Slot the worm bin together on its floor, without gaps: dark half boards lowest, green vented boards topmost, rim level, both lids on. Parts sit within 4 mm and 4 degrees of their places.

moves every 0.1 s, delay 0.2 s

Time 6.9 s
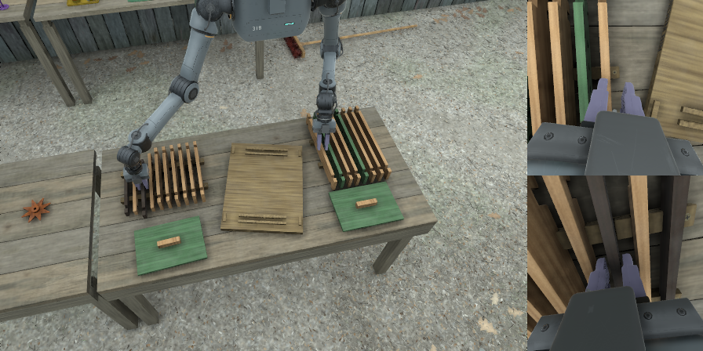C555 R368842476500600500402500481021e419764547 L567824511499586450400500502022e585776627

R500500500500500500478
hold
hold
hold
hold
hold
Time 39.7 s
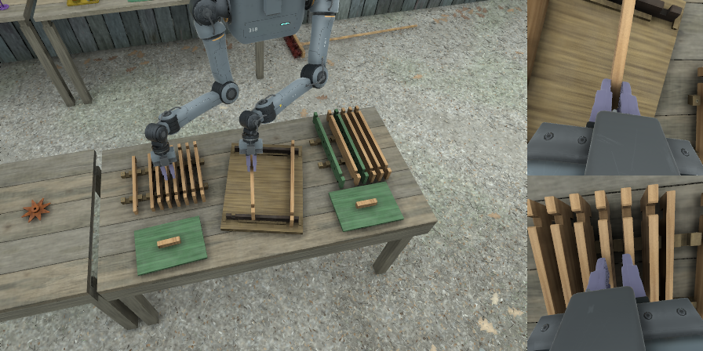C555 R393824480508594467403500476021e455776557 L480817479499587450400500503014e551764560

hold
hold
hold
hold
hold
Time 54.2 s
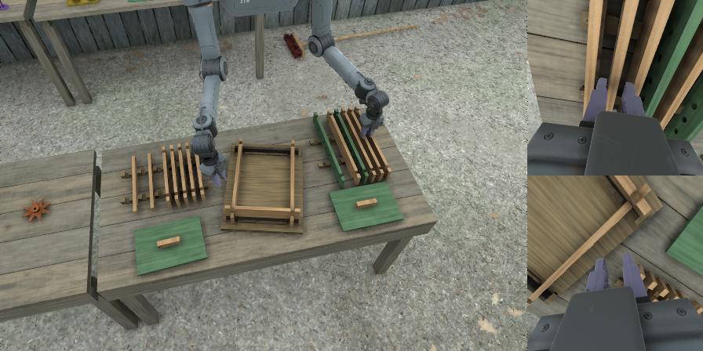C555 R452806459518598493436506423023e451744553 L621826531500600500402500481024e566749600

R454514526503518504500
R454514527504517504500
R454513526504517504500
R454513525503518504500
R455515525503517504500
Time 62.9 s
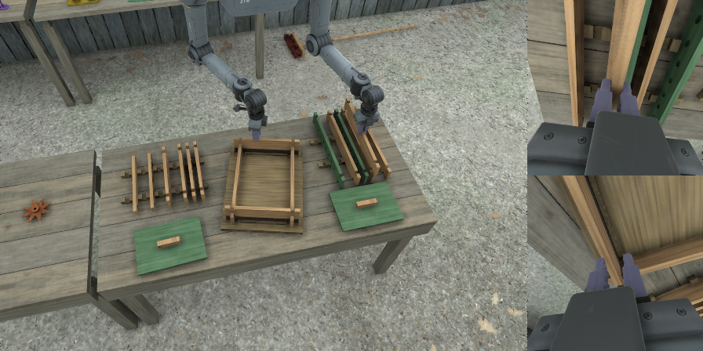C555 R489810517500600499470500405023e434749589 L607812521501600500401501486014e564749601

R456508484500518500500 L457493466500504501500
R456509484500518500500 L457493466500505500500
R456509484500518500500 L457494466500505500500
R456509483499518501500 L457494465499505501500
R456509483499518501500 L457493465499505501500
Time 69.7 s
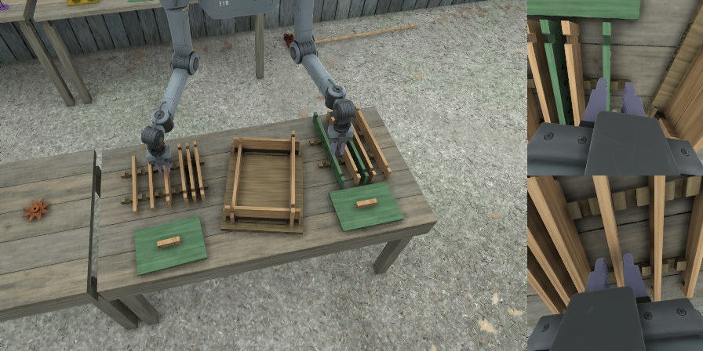C555 R393826487500600500402500481023e420749571 L584809495502598482400501495024e545748588

L541509531495496500500
L540508532496497499500
L540508534496497499500
L539508535496496499500
L537508536496496499500
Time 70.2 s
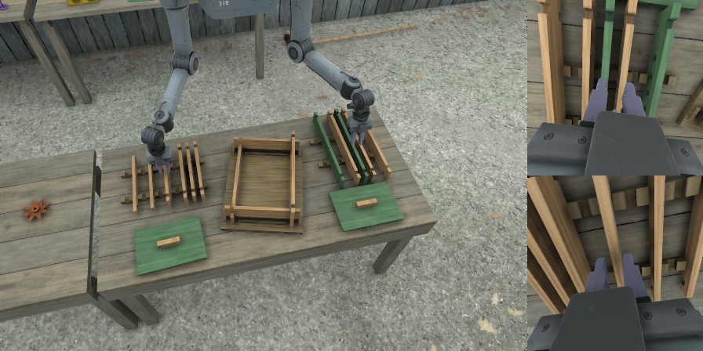C555 R393826487500600500402500481023e420749571 L607813512504597474401501488024e543749590

L536509535496497500500
L534513534496497500500
L526517527497498499500
L514519516
L505515507500499500500
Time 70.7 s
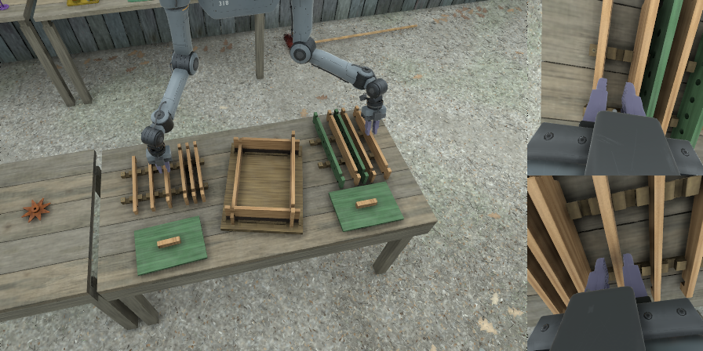C555 R393826487500600500402500481023e420749571 L627820530506594467402500482024e548748589

hold
L501501500
hold
hold
R499509501 L500508500
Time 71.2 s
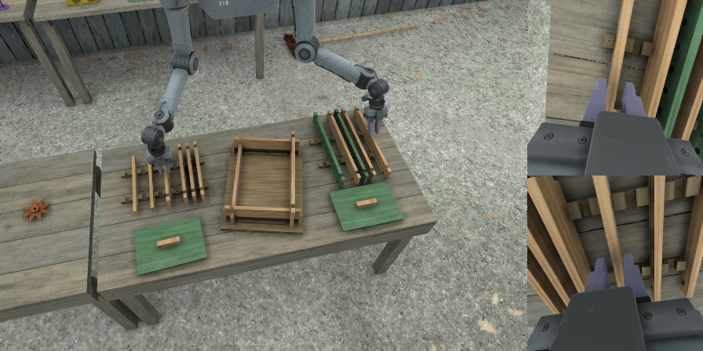C555 R393826487500600500402500481023e420749571 L630825533506594466402500481024e550748590

R499517501 L500517500
R499520501 L500520501
R500517500 L500517500
R500510499 L500510500
hold
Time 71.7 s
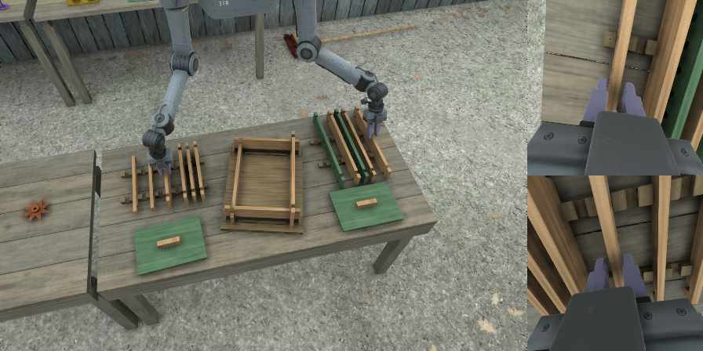C555 R393833488500600500402500481023e420749569 L630831533506594467402500481024e553748591

hold
R500500501500500500476 L500500500499500499476
R500500501
L500500500500500500500
hold
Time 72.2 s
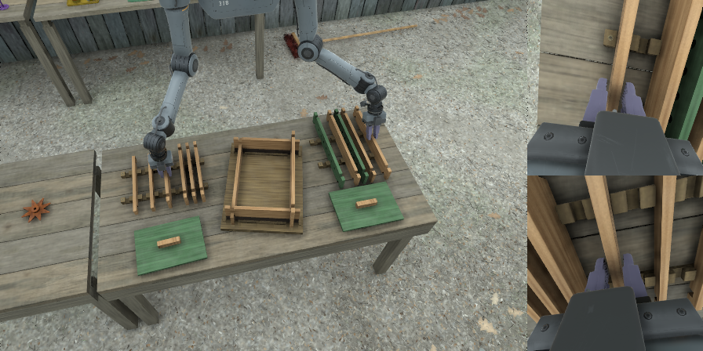C555 R393835488500600500402500481023e420749569 L630833533507594466402500481024e553748591

hold
hold
hold
Le502500504
Le507500511
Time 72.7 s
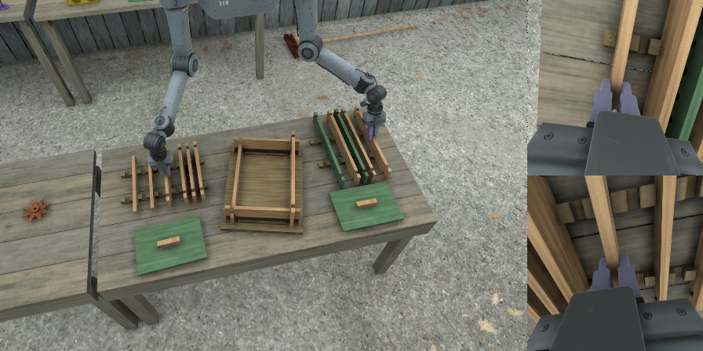C555 R393834488500600500402500481013e420749569 L630833533507594466402500481014e553748591

Le511500515
R500499500 L500498500e512499515
R500492500 L500489500e508499513
R500484499 L500478499e499500507
R500482499 L495467494
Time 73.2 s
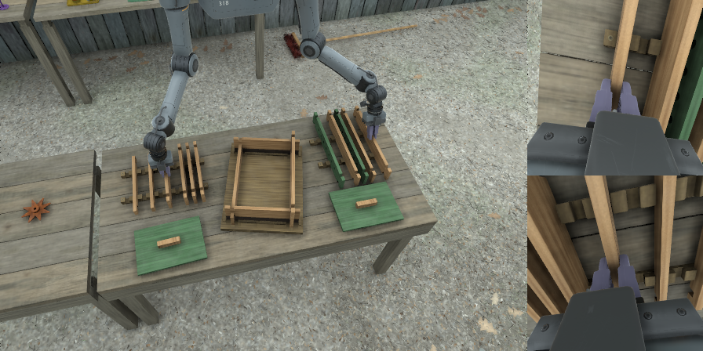C555 R393834488500600500402500481013e420749569 L630832533507594466402500481014e558748598

R500483499 L489460486
R500489500 L481463475500501500500
R500496500 L474470467500502500500
R500499500 L468478463
L465484462500502500500
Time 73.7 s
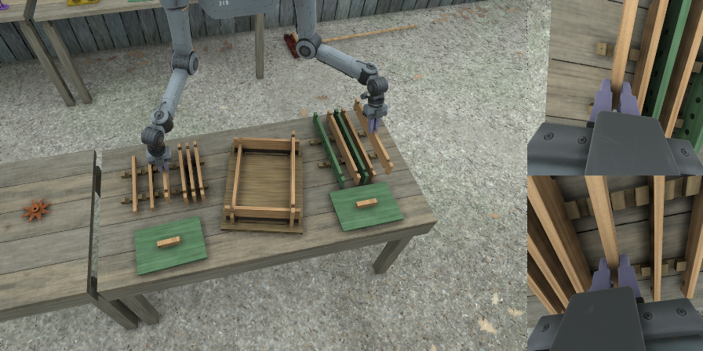C555 R393826488500600500402500481013e420749571 L624814526507594466402501482014e550749594

L463487461499503500500
L462489462
L460490464500502501500
L460490465500503501500
L459489466
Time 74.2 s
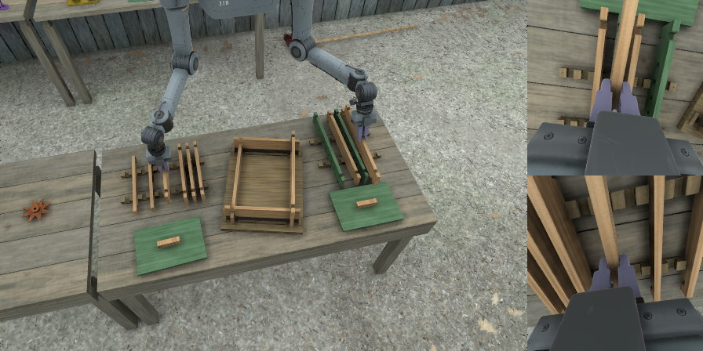C555 R393826488500600500402500481013e420749571 L603806506506594466401500485014e544749593

L458489467500502500500
L457489469500503500500
L457488470499503500500
L455488471499502500500
L454488473500502500500
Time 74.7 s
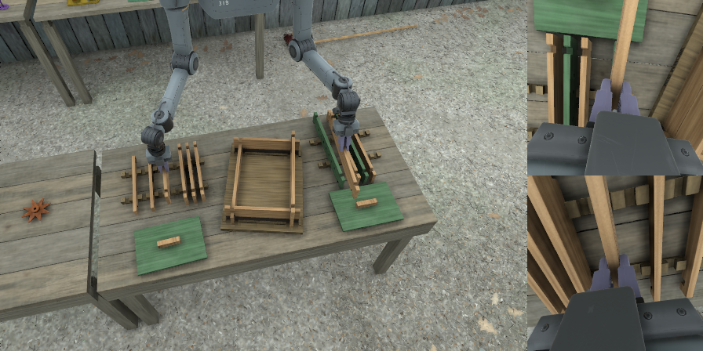C555 R393826488500600500402500481013e420749571 L579800488504594466401500490014e545749590

L453488476500503500500
L452488478500503500500
L451489480500503500500
L450489481499503501500
L449492485499503501500
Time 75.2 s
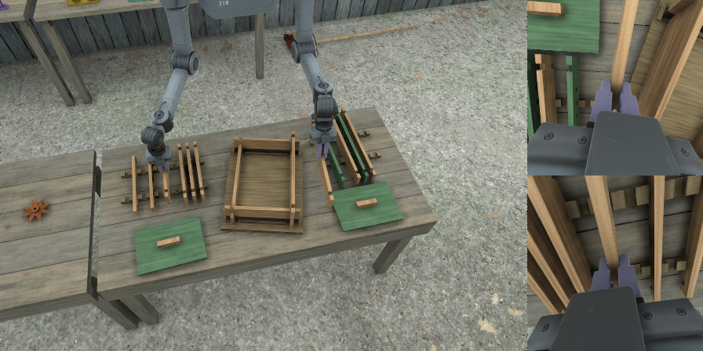C555 R393826488500600500402500481013e420749571 L553794475503594466400501494014e546747583

L448496488500503500500
L448499492
L447499495500502500500
L446502500500503501500
L446505503500503501500
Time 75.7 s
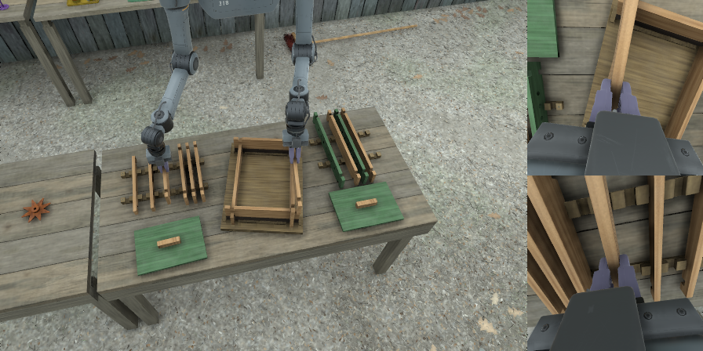C555 R393826488500600500402500481013e420749571 L525791469501594466400501498014e544745576

L447506506500503500500
L447505509500503500500
L447505512500503500500
L448506513500503500500
L451509513
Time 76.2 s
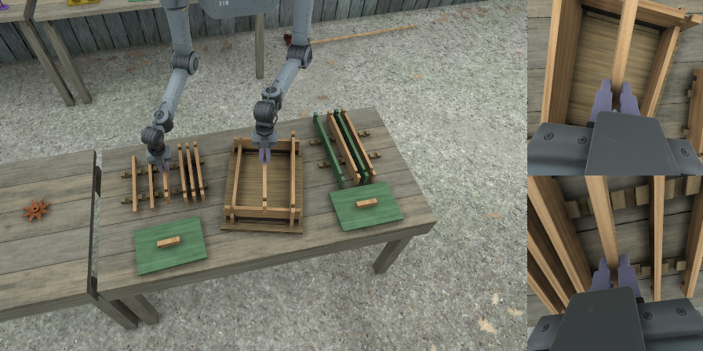C555 R393826488500600500402500481013e420749571 L495794473499594466400500504014e537744571

L454512513500502501500
L467514509
L481515505500501500500
L493509502500501500500
L498503501
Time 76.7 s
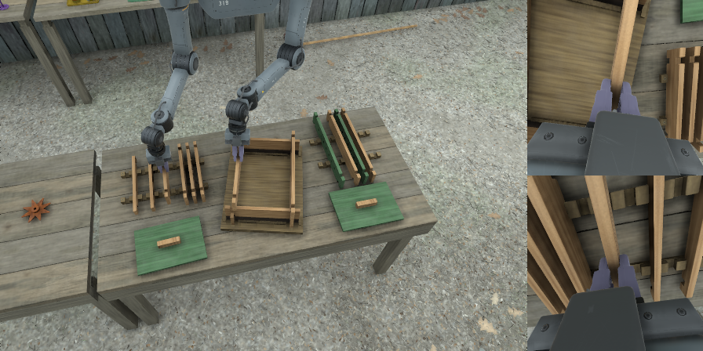C555 R393826488500600500402500481013e420749571 L472801480498594466400500507014e529742569

hold
hold
L500505499
L500512500e503499497
L500513500e504499497
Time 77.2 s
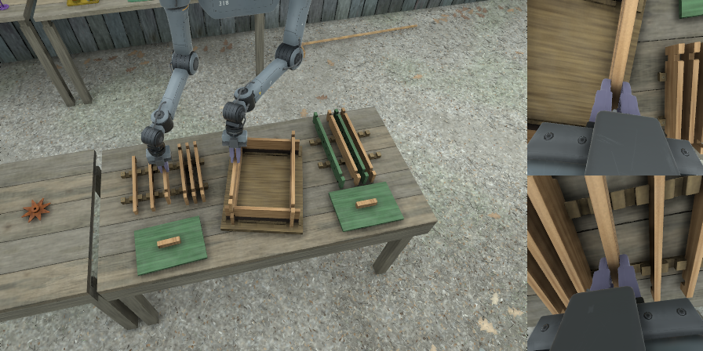C555 R393826488500600500402500481013e420749571 L471803480497594466400500508014e529742569

L501512500
L499512500
L499512500
L500511500e502499496
L500510500e503499496
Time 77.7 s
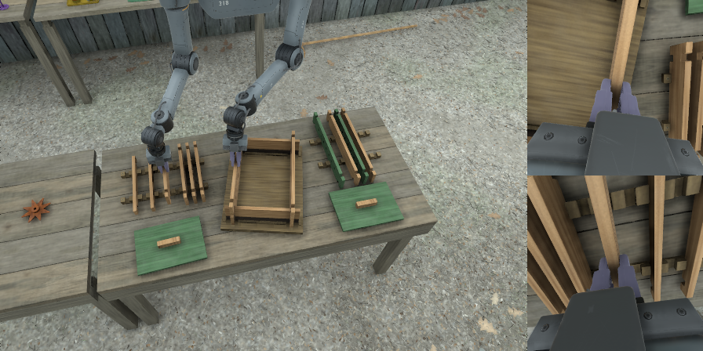C555 R393826488500600500402500481013e420749571 L471810480497594465400500508014e529741568

L501506500e502499498
hold
L500501500
hold
L500501500500500500510
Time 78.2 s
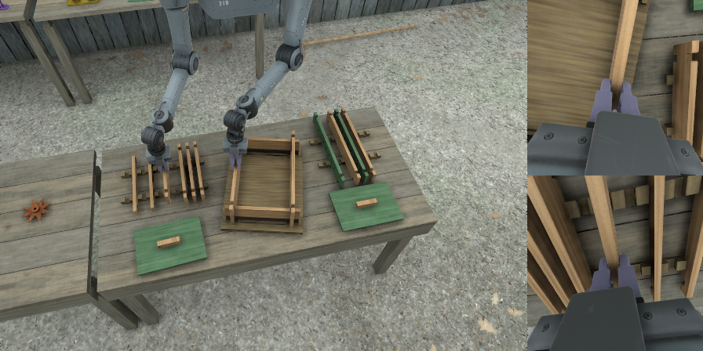C555 R393826488500600500402500481013e420749571 L471813480497594466400500508014e529741566

hold
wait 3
L500500500
R500499499 L500498500
R501496493500497500500 L500489500
R503492486500492500500 L501480500
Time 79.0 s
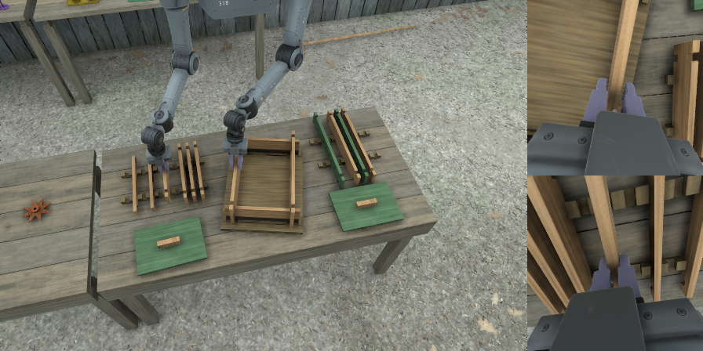C555 R393826488500600500402500481013e420749571 L471814480497594466400500508024e529741566

R505487478500487500500 L503474500
R506484472500484500500 L508474503499500500500
R507483469500483500500 L522479509498500500500
R507482469500482500500 L537487515497499500500
R509482469500482499500 L546495519497498500500
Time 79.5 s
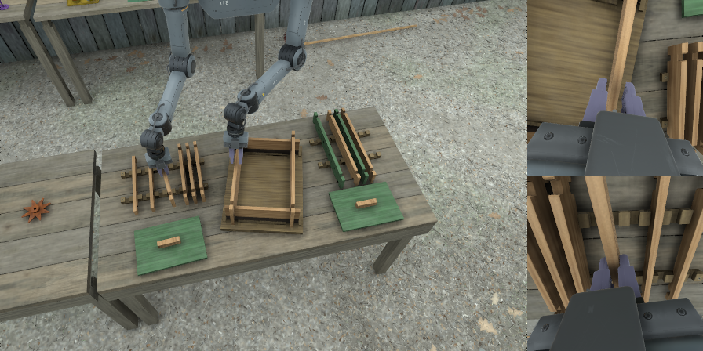C555 R395820477500600500408500461013e417748562 L474802481497593464400500508024e536743570

R508482468500482499500 L549500520496498500500
R507481468500482500500 L549502519496499500500
R506481469500482500500 L549503519496499500500
R507482469500482500500 L549504520496499500500
R507482468499482500500 L548504520497499500500
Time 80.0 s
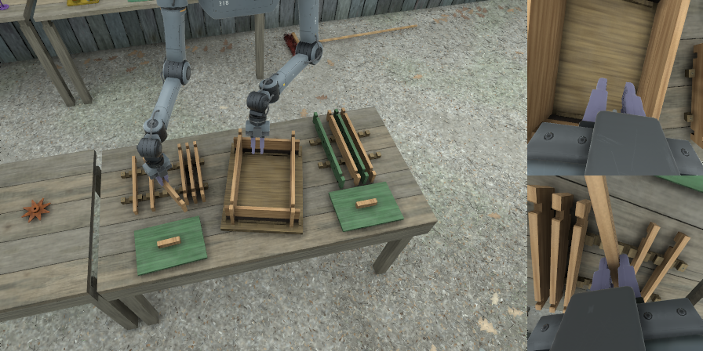C555 R399810460500600500427500431013e414743546 L499800491498591458400500505024e557747588

R507482468499482500500 L545503518497498500500
R506482469500482500500 L541503516497498500500e524493530
R507482469500483500500 L537506514497499500500
R507483471500484500500 L535508513497499500500
R505486478500487500500 L529508512498499500500
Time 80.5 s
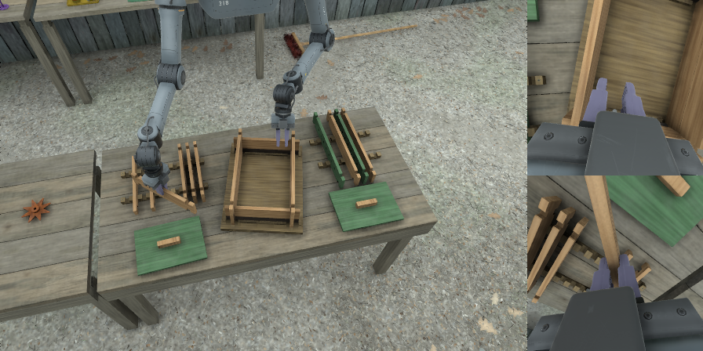C555 R402801442500600500455500411013e412733529 L524802500498588452400500503024e571744606

R503491485500491500500 L522505509498499500500
R501496492 L511503505
hold
hold
R500499500 L500500500 B500501500
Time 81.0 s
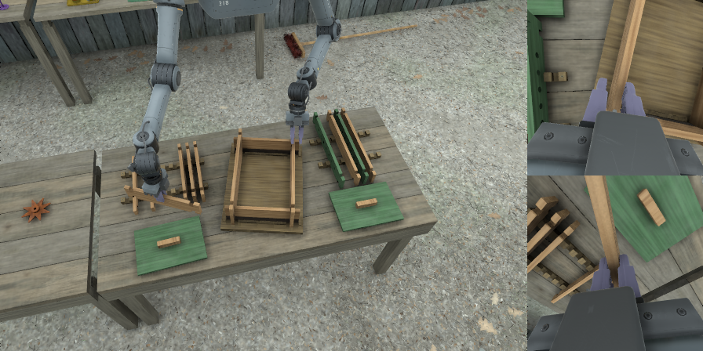C555 R404796433500600500471500404013e411727522 L536805505499586449400500502024e576742613

B501507504
B502519510
B503532516
B503544522
B504552527
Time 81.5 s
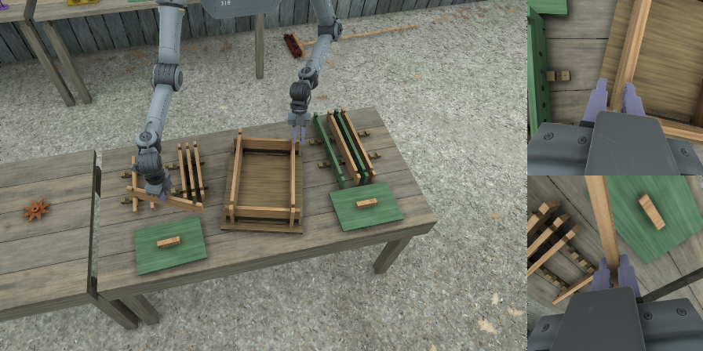C555 R411795432500600500473500404013e421727521 L542805506500586449400499499024e583742616

B504558530
B505561531
B505561531
B504556529
B503549526
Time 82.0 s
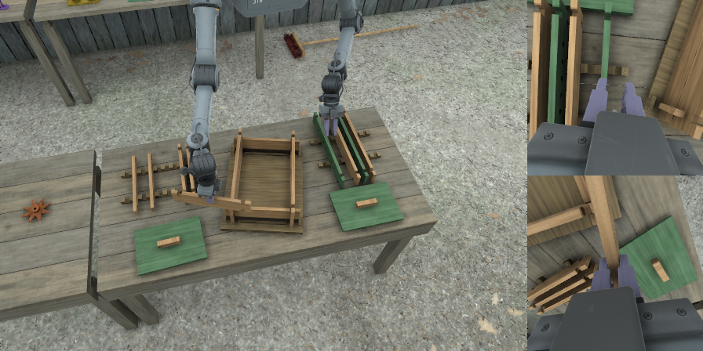C555 R461796430500600500484500401013e461727519 L583805518506586450401500489024e612742632

B503540521
B503529515
B502516508
hold
hold
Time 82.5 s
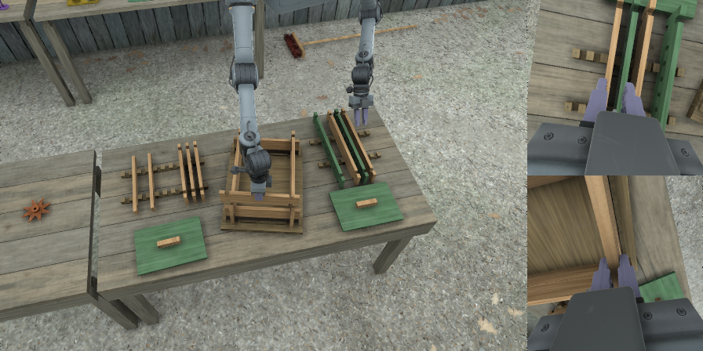C555 R498796433500600500492500400013e487727521 L613805530510586450402500481024e629742644

hold
hold
R502500500500499500500
hold
hold
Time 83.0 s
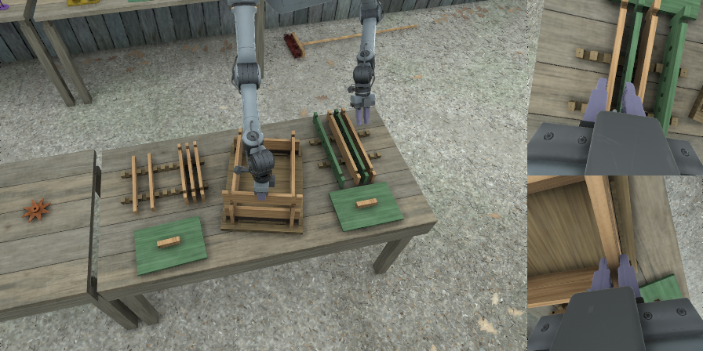C555 R498796433500600500492500400013e487727520 L612805530510586450402500481024e628742644

hold
R499506501
R498512501
R499513501
R500510500
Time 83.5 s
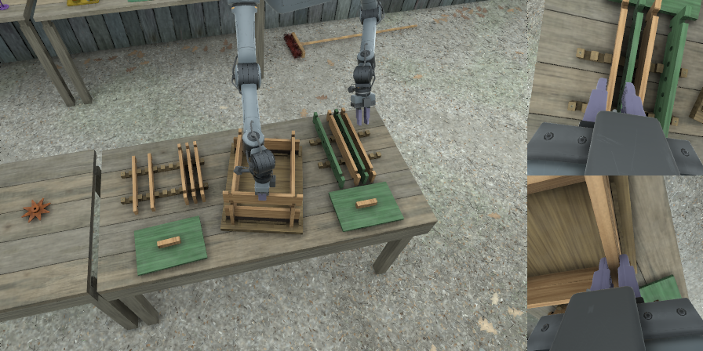C555 R498798433500600500492500400013e486727520 L612805530510586450402500481024e628742644

R500509499
R499509500
R499509500
R500510500
R500510501500500500500
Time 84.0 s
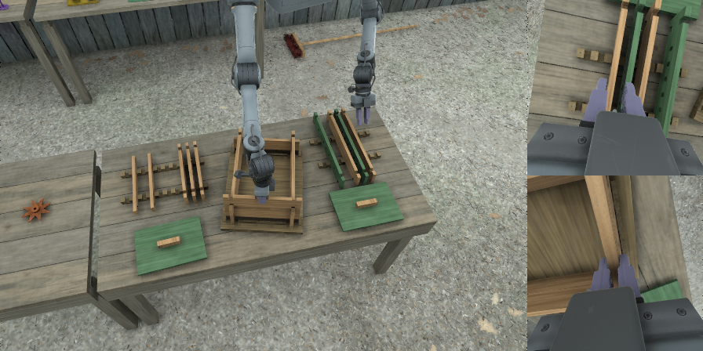C555 R497803433500600500492500400013e486725519 L612805530510586450402500481024e628742644

R500508500
R500505500
hold
hold
R500502501500500500510
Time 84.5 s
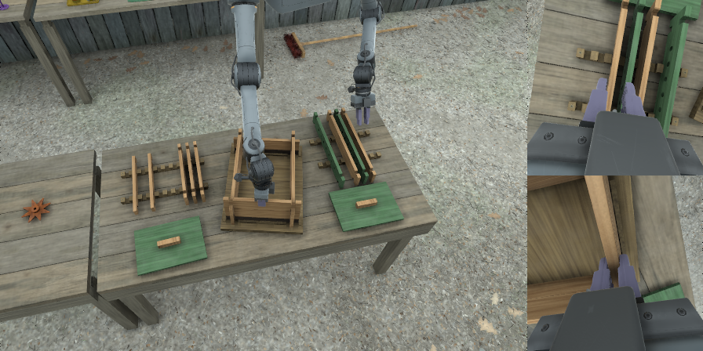C555 R497807433500600500492500400013e486724517 L612805530510586450402500481024e628742644

hold
hold
hold
R500498500 L500501500
R501488499 L500510500
R500478500 L500520500
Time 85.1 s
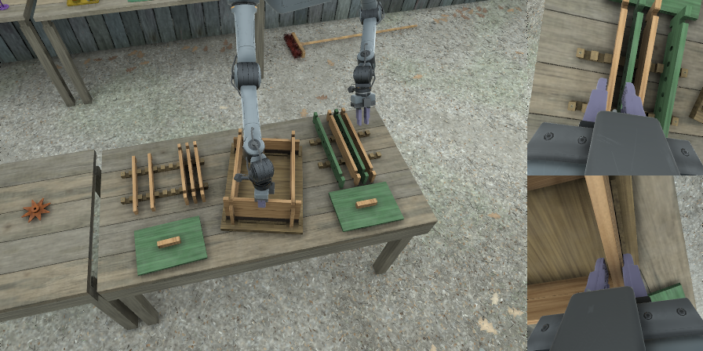C555 R497807433500600500492500400023e486724518 L612805530510586450402500481024e628742644

R497468502500501500500 L499531500
R492465505500504500500 L499538499
R481477513501509501500 L499533500
R471493522502513502500 L500522501
R464506528502516502500 L500511501
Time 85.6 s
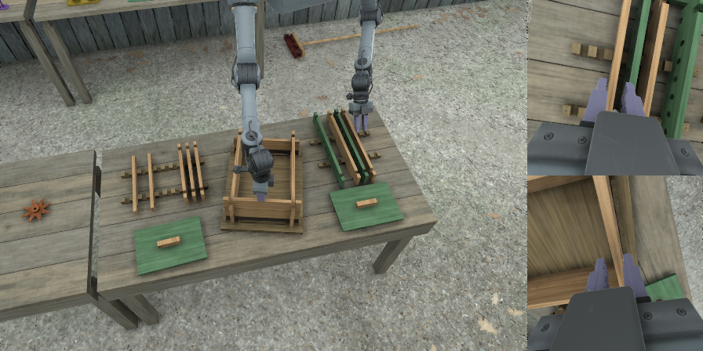C555 R495793434500600500488500401023e485731524 L612820530510586450402500481024e626743640

R461511529502518502500 L500504501501501500500
R459513529502519502500
R460514529502519502500
R460514530502519502500
R460514529502519502500
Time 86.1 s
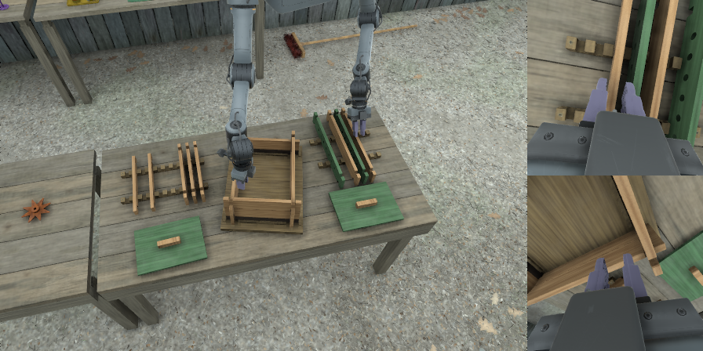C555 R475797450497600504456502410023e479740539 L612824530509587451402500481024e626744639

R460514529502519503500
R460514529502518503500
R460515529502518502500
R461515529502519502500
R461514529502519502500
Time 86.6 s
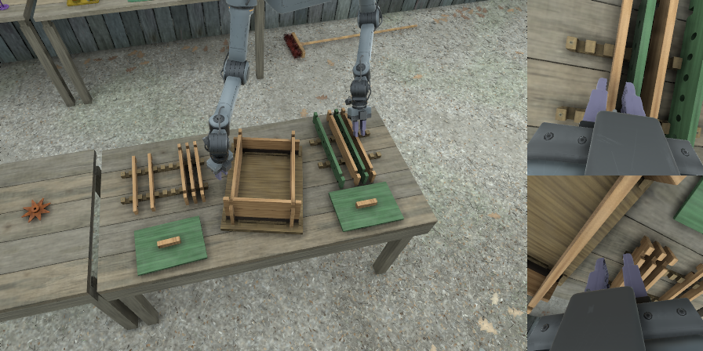C555 R453805467495600509428503431023e473744551 L612824530509587451402500481024e626744640

R460515529502518502500
R461516529502518503500
R462517528502518503500
R464521526502517502500
R467524524501515502500
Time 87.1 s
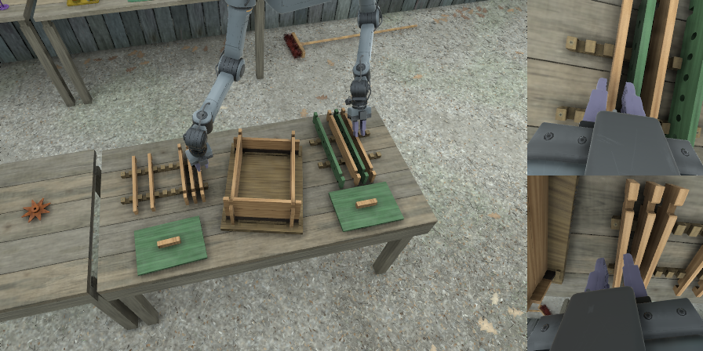C555 R432813483496599514408501461023e468746559 L612824530509587451402500481024e626744640

R477523517501511502500
R488520509501506501500
R496511502
hold
hold
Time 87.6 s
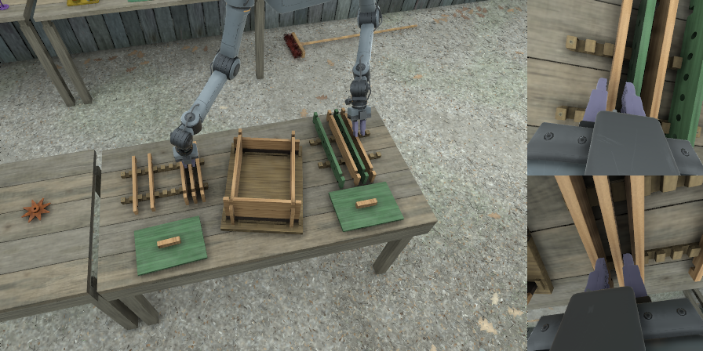C555 R419825493497598517402500481023e464745559 L612824530509587451402500481024e626744640

R501509501 L500508500
R500517501 L499516499
R500519500 L499519499
R500517500 L499516500
R500510500 L500509500
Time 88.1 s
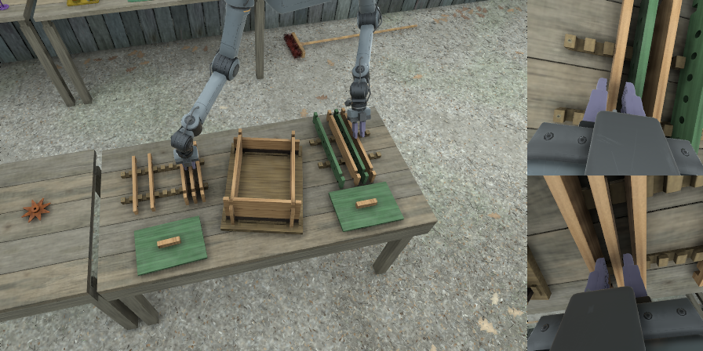C555 R419830493497598517402500481023e463744557 L612828530509587451402500481024e624745638

R500503500
L500500500500499500500
R500500500500500500476 L500500501500499500476
R500500500
hold
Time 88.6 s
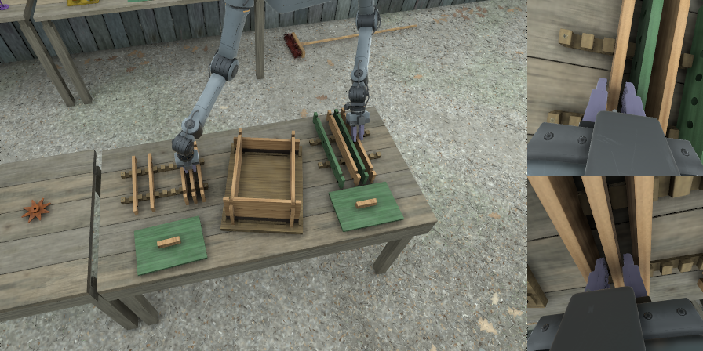C555 R419834493497598517402500481023e463744556 L612832530510587451402500481024e623745637

hold
hold
hold
R500498500 L500499499
R500488500 L500492499
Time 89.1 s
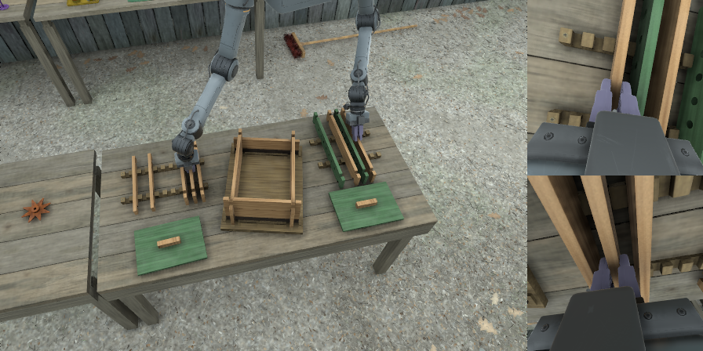C555 R419834493496598517402500481013e463744556 L612832530510587451402500481014e624745637

R500476500 L500483500
R502463500500499500500 L500481500
R505454502500498500500 L500483500
R514454505500494500500 L500489500
R524459510500489499500
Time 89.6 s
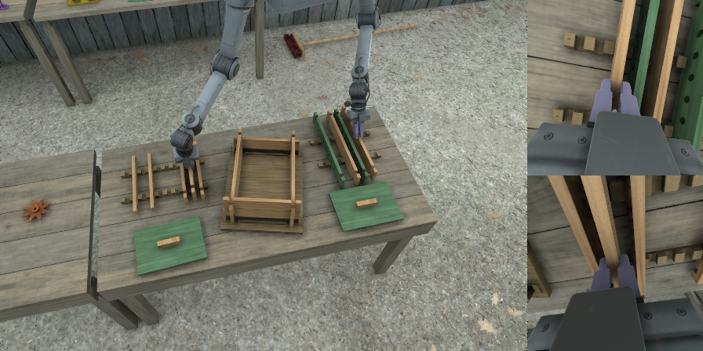C555 R420821493496599517402500480013e465746562 L612826530510587451402500480014e625744639

R533463513501486499500
R538465515501483500500
R541470515500482500500e513503530
R543476516501481500500e512502529
R544482517501481500500e512501527
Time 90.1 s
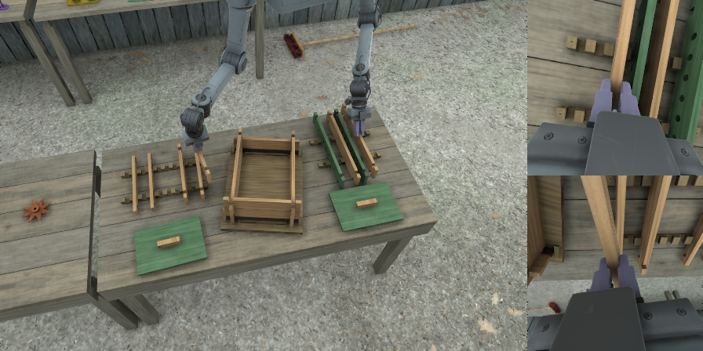C555 R436799499492599515410499457013e474749577 L612824530510587451402500480014e625744640

R544487516501481499500e511500526
R544492516500481499500e509498525
R544496516500480500500
R544498516500481500500
R543498516500481499500
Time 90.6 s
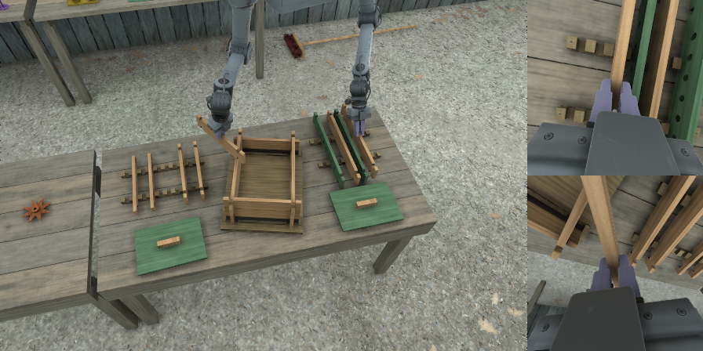C555 R460791507487599511431499427013e479748591 L612824530510587451402500481014e625744640

R544498515501481499500
R544499515501481500500
R543500515500481500500
R542500516500481499500
R542503515500482499500
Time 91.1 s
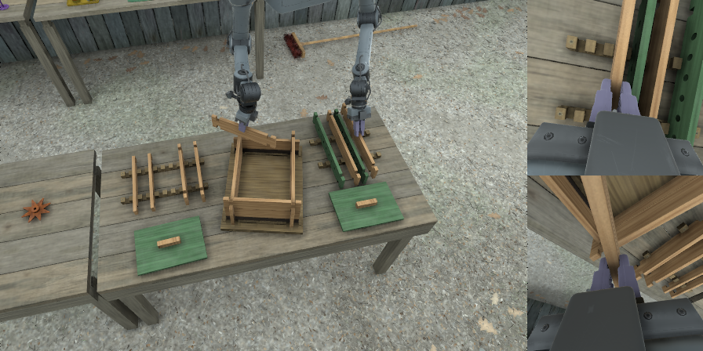C555 R484790515483598506462500408013e476746600 L612824530510587451402500481014e625744640

R539506513500483500500
R529510510500487500500
R518512506501492499500
R508509503
hold
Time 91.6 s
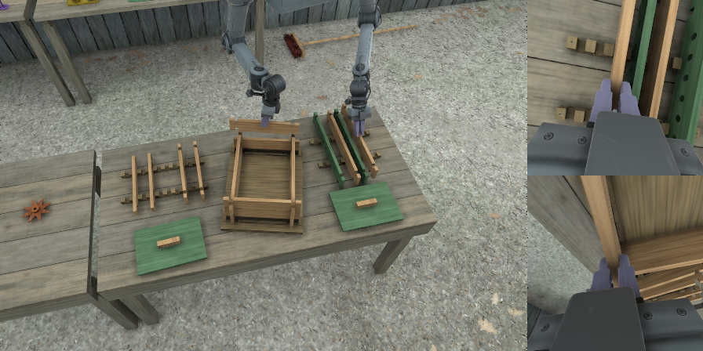C555 R504794522483598501491500400013e471746600 L612824530510587451402500481014e625744640

hold
hold
R499506499499500501500
R499512499
R498514499
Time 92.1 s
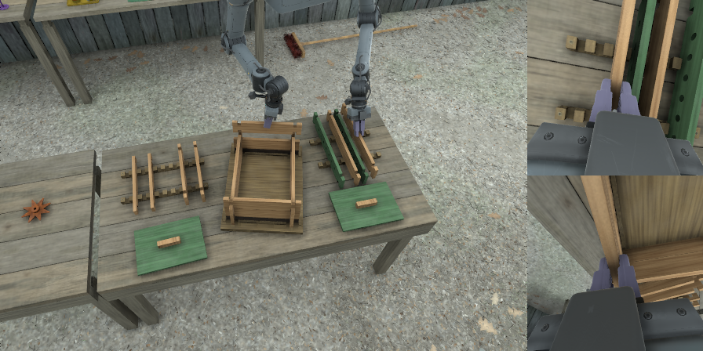C555 R505796523483599502492500400013e470746599 L612824530510587451402500481014e625744640

R500513500
R500512500
R500512500
R500512500
R500510499
